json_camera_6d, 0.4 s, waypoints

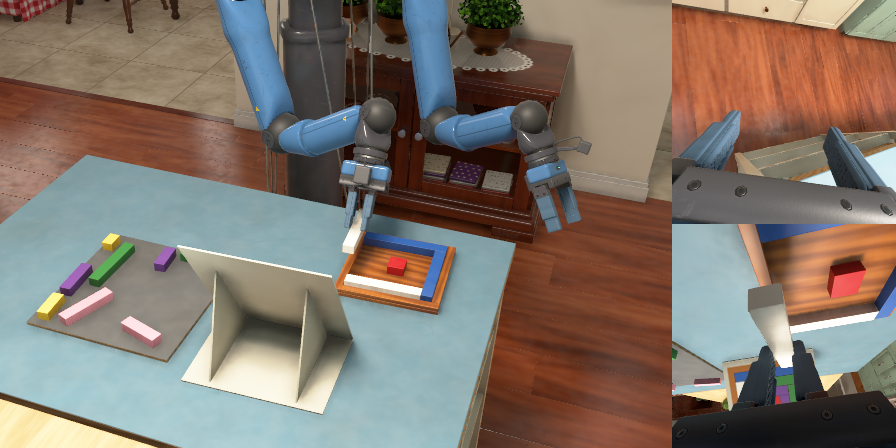R 42 0 1634, -19 98 -1, 96 18 -22, 22. L 470 -6 1664, 31 95 -2, -60 19 -78, 94. Base. Camera 1031, 2 -83 -56
{"right": {"position": [0.042, 0.000, 1.634], "rotation": [0.214, 0.055, 0.975, 0.958, 0.183, -0.220], "gripper": 0.022}, "left": {"position": [0.470, -0.006, 1.664], "rotation": [0.733, -0.254, -0.631, -0.603, 0.186, -0.776], "gripper": 0.094}, "base": [0.000, 0.000, 0.000]}

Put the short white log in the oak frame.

{"right": {"position": [0.053, 0.036, 1.656], "rotation": [0.215, 0.050, 0.975, 0.959, 0.176, -0.221], "gripper": 0.017}, "left": {"position": [0.470, -0.006, 1.664], "rotation": [0.733, -0.254, -0.631, -0.604, 0.185, -0.775], "gripper": 0.094}, "base": [0.000, 0.000, 0.000]}
